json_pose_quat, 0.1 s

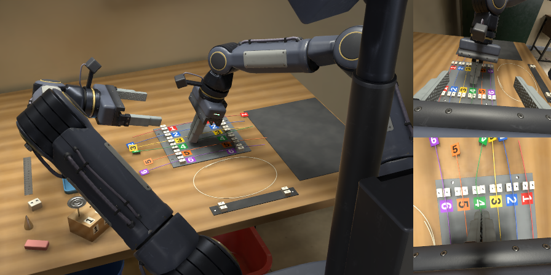R 591 29 25, 10 35 -93, 99 -2 10, 1. L 571 142 140, 0 -95 -31, -100 0 1, 110. Base. Camera -548 407 807, 79 -29 -55, -35 -94 -1
{"right": {"position": [0.591, 0.029, 0.025], "rotation": [0.088, -0.695, -0.694, -0.163], "gripper": 0.001}, "left": {"position": [0.571, 0.142, 0.140], "rotation": [0.417, 0.573, -0.569, 0.416], "gripper": 0.110}, "base": [0.000, 0.000, 0.000]}

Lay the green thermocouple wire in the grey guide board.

{"right": {"position": [0.592, 0.029, 0.025], "rotation": [0.090, -0.699, -0.689, -0.167], "gripper": 0.005}}
